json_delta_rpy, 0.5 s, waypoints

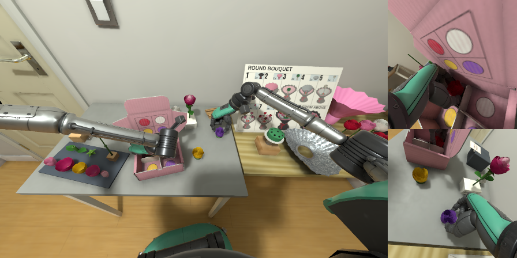R 505 -244 37, -18 -10 -98, 47 87 -17, 18, tips 15 23 124, 15 69 125, 6 43 68, -10 41 61, -21 40 55. L 461 78 44, 19 7 -98, -62 -76 -18, 24, tips 15 -20 125, 15 -73 126, 7 -44 74, -10 -40 66, -21 -39 60. Base. Camera 148 -20 489, 64 -18 -75, -23 -97 3

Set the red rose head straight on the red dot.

{"right": {"position": {"x": -0.8, "y": 0.1, "z": 1.8}, "grip": 0.01, "thumb": {"thumb_x": 0.0, "thumb_y": 5.0, "thumb_z": -0.7}, "index": {"index_x": 0.8, "index_y": -5.0, "index_z": -1.3}, "middle": {"middle_x": -0.1, "middle_y": 0.0, "middle_z": -0.1}, "ring": {"ring_x": -0.1, "ring_y": 0.2, "ring_z": -0.5}, "little": {"little_x": 0.0, "little_y": -0.2, "little_z": -0.4}}, "left": {"position": {"x": -14.9, "y": 20.5, "z": 74.2}, "rotation": {"roll": -0.2, "pitch": -2.5, "yaw": 0.7}, "thumb": {"thumb_x": 0.1, "thumb_y": -0.2, "thumb_z": 0.0}, "index": {"index_x": 0.0, "index_y": 0.5, "index_z": 0.0}, "middle": {"middle_x": -0.1, "middle_y": 0.8, "middle_z": -0.8}, "ring": {"ring_x": 0.4, "ring_y": -0.5, "ring_z": 0.0}, "little": {"little_x": 0.2, "little_y": 0.0, "little_z": 0.1}}, "base": {"forward": 0.1, "left": -0.1, "turn_left": 0.0}}
